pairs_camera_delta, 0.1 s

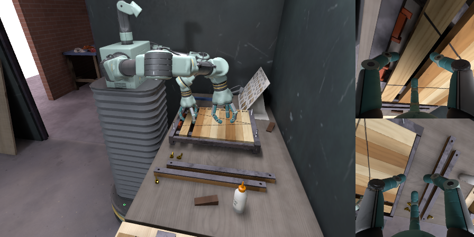R 227 1 915, 27 87 42, -37 49 -79, 44, tips 0 -30 147, 25 15 146, -26 15 146. L 80 -1 1205, 19 88 43, 68 -44 59, 76, tips 0 45 147, 39 -23 147, -42 -25 147. Base. Camera 663, -3 -88 -48

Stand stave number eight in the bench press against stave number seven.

R: position x=+0 y=+0 z=+0 grip=+1 thumb thumb_x=+0 thumb_y=+0 thumb_z=+0 index index_x=+0 index_y=+0 index_z=+0 middle middle_x=+0 middle_y=+0 middle_z=+0 | L: position x=+13 y=-6 z=-8 rotation rx=-2.8 ry=+5.0 rz=-9.5 grip=-4 thumb thumb_x=+0 thumb_y=+0 thumb_z=+0 index index_x=-1 index_y=+0 index_z=+0 middle middle_x=+2 middle_y=+2 middle_z=+0 | base forward=+0 left=+0 turn_left=+0.0
